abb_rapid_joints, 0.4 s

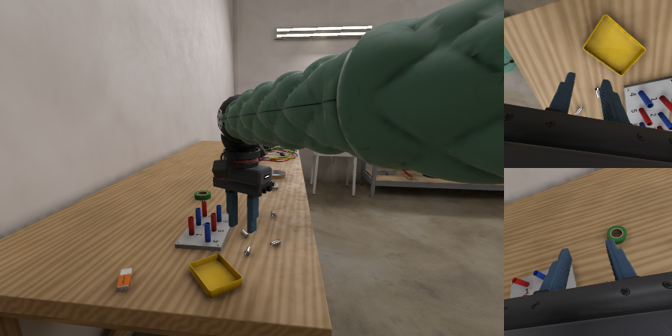R joints -26 112 14 111 38 -43 -94, 817 -632 183, 82 -29 -50, -34 -94 0, 50. L joints 103 0 -100 75 -76 84 -55, 791 -261 126, 0 1 -100, 79 -62 0, 36. Torso joints 572. Camera 802 252 371, -6 -97 -25, -100 6 0
T_ROB_R: MoveAbsJ [-25.6,111.7,14.4,110.8,38.1,-43.0,-94.2], vmax, fine, tool0;
T_ROB_R: g_MoveTo 49.9;
T_ROB_L: MoveAbsJ [102.6,0.3,-99.6,75.0,-75.8,84.1,-55.3], vmax, fine, tool0;
T_ROB_L: g_MoveTo 36.2;
Set_torso [572.1];

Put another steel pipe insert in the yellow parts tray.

T_ROB_R: MoveAbsJ [-25.4,111.6,14.3,110.9,38.0,-43.0,-94.3], vmax, fine, tool0;
T_ROB_L: MoveAbsJ [99.9,-6.3,-103.1,70.1,-76.4,79.8,-38.5], vmax, fine, tool0;
